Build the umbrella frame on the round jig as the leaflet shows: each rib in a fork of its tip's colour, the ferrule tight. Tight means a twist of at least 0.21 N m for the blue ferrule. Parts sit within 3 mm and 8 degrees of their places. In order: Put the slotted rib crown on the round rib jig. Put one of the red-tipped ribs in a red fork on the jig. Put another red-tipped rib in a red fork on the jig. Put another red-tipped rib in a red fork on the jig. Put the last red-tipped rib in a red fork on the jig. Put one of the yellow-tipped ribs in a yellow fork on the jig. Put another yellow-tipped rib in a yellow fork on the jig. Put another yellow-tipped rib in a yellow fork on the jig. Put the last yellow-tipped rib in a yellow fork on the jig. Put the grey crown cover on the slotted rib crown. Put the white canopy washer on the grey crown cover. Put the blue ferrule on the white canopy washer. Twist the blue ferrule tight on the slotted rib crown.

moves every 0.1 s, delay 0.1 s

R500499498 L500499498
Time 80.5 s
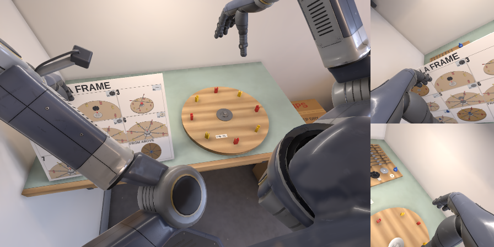C553 R536566370500600500452500587096t515488623i521606624m504606625r487607622l472604602e598565313 L435581315500600500549500413096t515512623i521394624m504394625r487393622l472396602e499578267 E471552

R505499490
R514499477 L499500499
R522500466e520508475
R526500459e527503464 L500499498
R526500458e524503463
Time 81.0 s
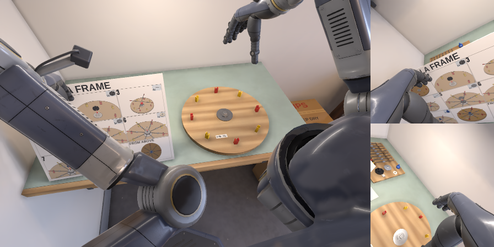C553 R543566359500600500452500587096t515488623i521606624m504606625r487607622l472604602e603567307 L435581315500600500549500413096t515512623i521394624m504394625r487393622l472396602e499578266 E471552

R523499463e517507469
R515499475e509507481
R505500489e503504493
R500500497e501499498
Re500499500
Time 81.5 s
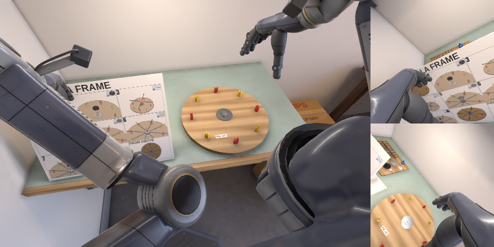C553 R552566347500600500452500587096t515488623i521606624m504606625r487607622l472604602e611569294 L435581315500600500549500413096t515512623i521394624m504394625r487393622l472396602e498578267 E471552

hold
hold
hold
hold
L501498501501501500500
L502496503503502499500e499501501
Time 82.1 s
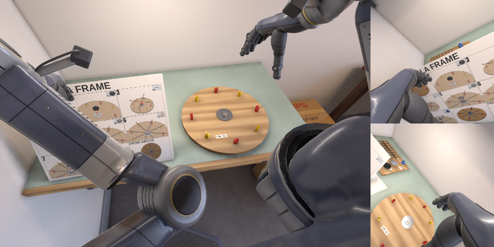C553 R552567346500600500451500587096t515488623i521606624m504606625r487607622l472604602e611569294 L435581315500600500548500413096t515512623i521394624m504394625r487393622l472396602e498578267 E471552

L504493506505503499500e496504502
L506490508506503499500e495506502
L508487511508505499500e494506503
L511485512510507499500e493506503
L514483513511508498500e492508503
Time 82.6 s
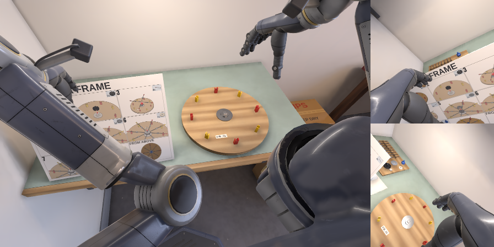C553 R552566346500600500451500587096t515488623i521606624m504606625r487607622l472604602e611569294 L439576321502599511542510410096t515512623i521394624m504394625r487393622l472396602e496581268 E471552

L517480514511509498500e490508504
L521479514511512498500e488509505
L525478513512514498500e487510505
L529478510512515499500e487511504
L533478507512517499500e485510504
